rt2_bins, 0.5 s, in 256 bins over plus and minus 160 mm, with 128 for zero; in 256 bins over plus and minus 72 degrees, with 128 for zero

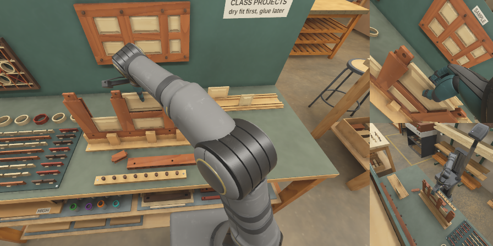R 501 261 1109, 0 0 -100, 100 2 0, 10, tips 13 28 105, 19 51 105, 5 50 106. Base. Head -5 48. Camera 18 153 1493, 67 -6 -74, -9 -100 0

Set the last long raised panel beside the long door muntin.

0 128 128 124 128 128 128 204 127 113 132 128 136 130 129 137 131 128 128 128 128 128
